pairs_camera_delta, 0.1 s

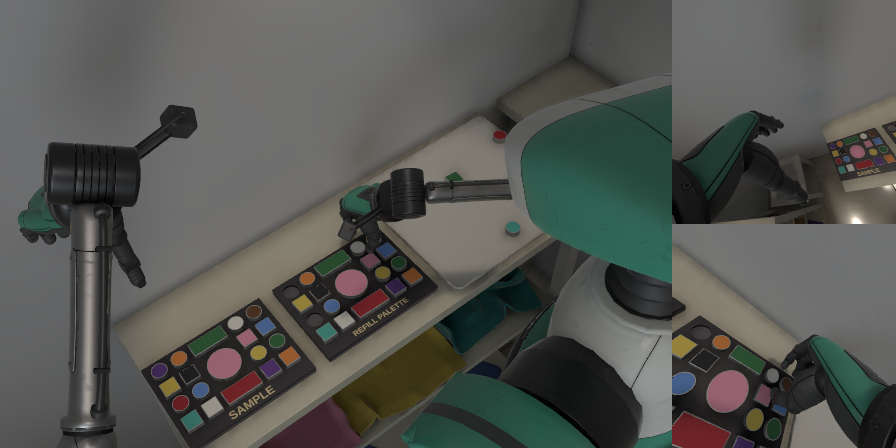R 44 24 1333, 6 63 77, -60 -60 54, 20, tips 16 23 124, 15 72 125, 7 44 74, -10 40 65, -21 39 59. L -249 26 820, 7 64 77, 74 48 -47, 96, tips 15 12 123, 21 -106 124, 4 -106 125, -13 -107 122, -28 -104 102. Base. Camera 1096, -7 -64 -77

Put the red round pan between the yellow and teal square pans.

R: position x=+36 y=-30 z=+22 rotation rx=+0.0 ry=+0.2 rz=-0.1 grip=-1 thumb thumb_x=+0 thumb_y=+0 thumb_z=+0 index index_x=+0 index_y=+0 index_z=+0 middle middle_x=+0 middle_y=+0 middle_z=+0 ring ring_x=+0 ring_y=+0 ring_z=+0 little little_x=+0 little_y=+0 little_z=+1 | L: position x=+0 y=+0 z=+0 | base forward=+0 left=+0 turn_left=+0.0
